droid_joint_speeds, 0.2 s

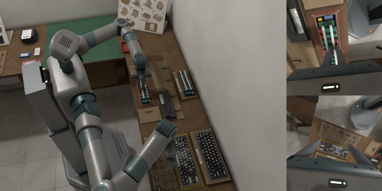R joints 44 100 -27 124 -74 100 -151, 356 -531 1050, 0 0 -100, 0 100 0, 128. L joints 81 28 -94 121 -101 87 -8, 470 73 839, 0 0 -100, -98 20 0, 17. Torso joints 666. Base. Camera 120 -959 2191, 20 57 -80, 93 -37 -4

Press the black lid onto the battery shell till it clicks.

[0.00, 0.00, -0.01, -0.01, 0.00, -0.01, -0.01, 0.00, 0.17, -0.28, 0.09, -0.30, 0.23, 0.06, -0.04, 0.84, 0.001, 0.000, 0.000, 0.00]
